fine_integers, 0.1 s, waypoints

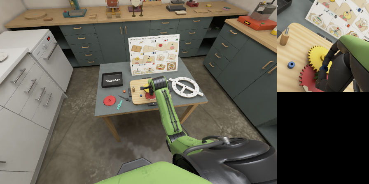R 547 -226 80, 1 0 -100, 97 -24 1, 3, tips 18 34 106, 19 60 108, 6 45 63, -10 43 56. Base. Camera 122 -21 669, 59 -17 -79, -27 -96 0
54724,-22569,7964,24747,19277,112,329,1791,3411,10566,1851,6024,10773,642,4457,6283,-1035,4301,5589,0,0,0

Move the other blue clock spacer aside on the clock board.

54412,-17418,5060,22716,21488,212,61,1830,4133,10240,1928,5168,10369,641,4413,6335,-1032,4227,5615,10,0,-5
